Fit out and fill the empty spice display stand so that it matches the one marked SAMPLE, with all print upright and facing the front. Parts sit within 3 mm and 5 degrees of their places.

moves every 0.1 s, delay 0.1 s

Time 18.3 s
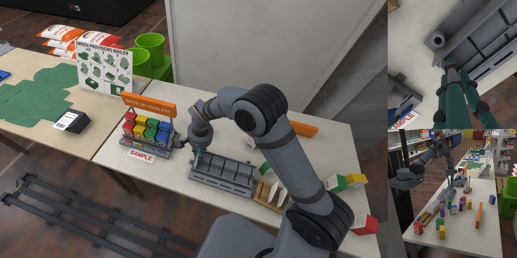C554 R508682343500600501594500465024e536569308

R500478500
R502479499499500500504
R506485497
R511493495
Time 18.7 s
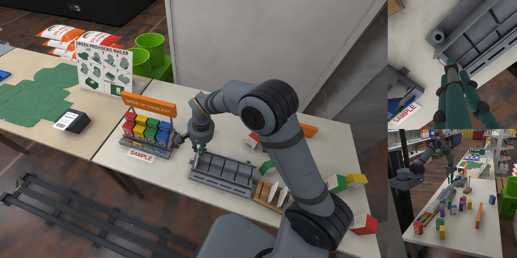C554 R509674343499600500594501465028e538564306

R521498490500501500500
R532500485500502500500
R541500480500503500500
R547500477
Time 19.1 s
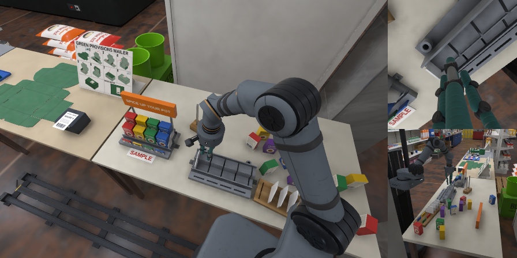C554 R522673336499600501593501463028e547560301

R549501476499502500500
R549501475499503500500
R549501476499503499500
R549501476499503499500
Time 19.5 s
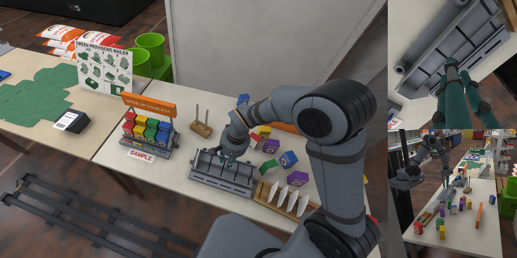C554 R543674326499600501591501459028e561555293

R549501476499503500500
R549501476499503500500
R550501476499503499500
R549501476500503499500
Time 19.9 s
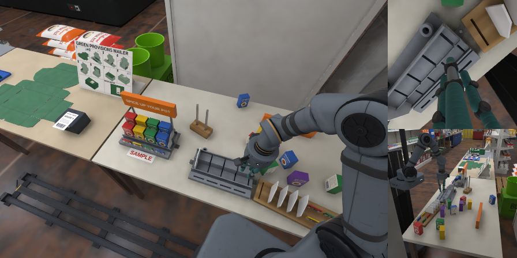C554 R564674315499600500589501455028e574551285

R547501477500502499500
R545502478499502499500
R538502481499502499500
R530503485499502499500e518502485
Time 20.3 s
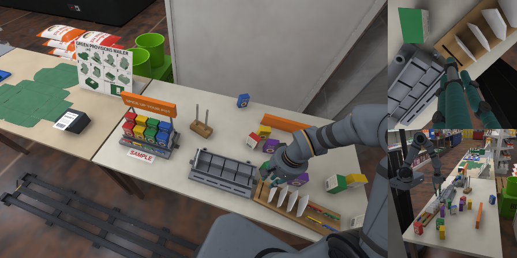C554 R582675305499600500588501453028e585550277

R520503490
R513503493500501500500
R506502498
hold
